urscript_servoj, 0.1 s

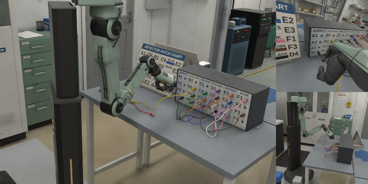R joints -34 1 125 -17 -87 55, 512 252 119, 12 36 -93, 95 -31 0, 9, tips 22 37 129, 24 76 130, 8 53 88, -13 49 79. Torso joints 708. Base. Camera -266 -1410 831, 32 87 -37, 95 -32 4
servoj([-0.5955, 0.0110, 2.1832, -0.2964, -1.5118, 0.9518])
rq_move(236)
set_thumb([0.022, 0.037, 0.129])
set_index([0.024, 0.076, 0.130])
set_middle([0.008, 0.053, 0.088])
set_ring([-0.013, 0.049, 0.079])
set_torso([0.708])
set_base([0.000, 0.000, 0.0000])

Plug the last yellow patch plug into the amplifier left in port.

servoj([-0.6057, -0.0785, 2.2207, -0.1297, -1.4153, 0.7807])
set_thumb([0.022, 0.036, 0.129])
set_middle([0.008, 0.053, 0.089])
set_base([0.000, 0.000, -0.0001])
